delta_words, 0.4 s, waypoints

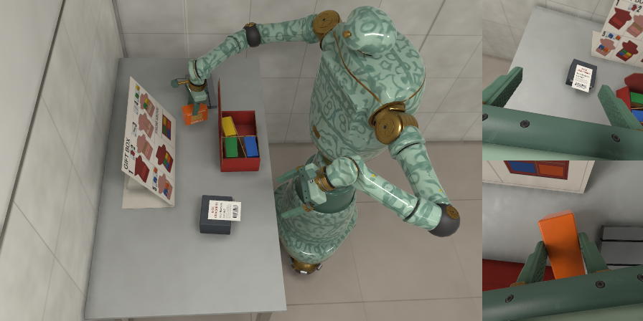R -119 1386 1195, -15 99 -5, -39 -1 92, 45. L 186 1133 649, -76 65 -6, -8 0 100, 109. Base. Camera 2352, 5 83 56, 100 -5 0

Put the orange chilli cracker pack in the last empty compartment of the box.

R left 6 up 142 near 20 tipaway 1 ccw 7 tipright 3 close 6 L right 0 B500500500
